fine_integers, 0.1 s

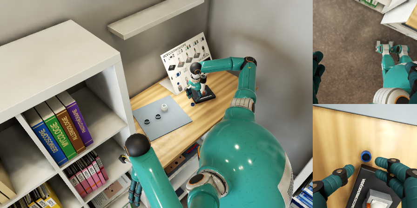R 372 -403 69, 0 1 -100, 94 -33 0, 32, tips 0 -25 146, 12 24 147, -12 24 147. L 265 339 345, 1 -1 -100, 0 -100 1, 126, tips 0 75 145, 12 -74 147, -12 -74 147. Base. Camera 11 621 1120, 38 -59 -71, -87 -48 -6
37224,-40348,6893,-25602,-18087,-112,3235,0,-2542,14571,1151,2404,14669,-1152,2402,14686,26504,33890,34514,31356,11,85,12610,0,7514,14545,1151,-7407,14654,-1152,-7407,14654,0,0,0

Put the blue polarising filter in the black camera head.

37210,-40250,5897,-25290,-18507,-119,3262,0,-2504,14529,1151,2357,14655,-1151,2353,14672,26516,33904,34507,31353,10,84,12610,0,7514,14545,1151,-7407,14654,-1152,-7407,14654,-16,-7,-4
